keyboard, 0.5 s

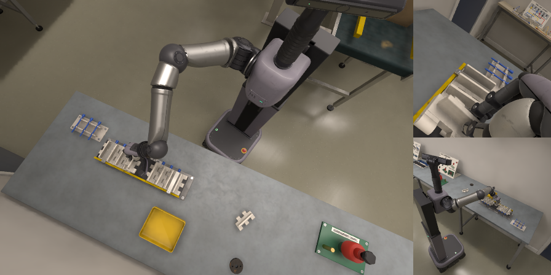R -260 768 127, -21 95 -24, -89 -8 46, 1, tips 12 30 105, 19 43 106, 5 45 105, -8 36 46. Base. Camera 912, 5 96 28, 100 -5 0

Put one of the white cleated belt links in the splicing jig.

> a6 f29 s9 i11 e3 l9 x1
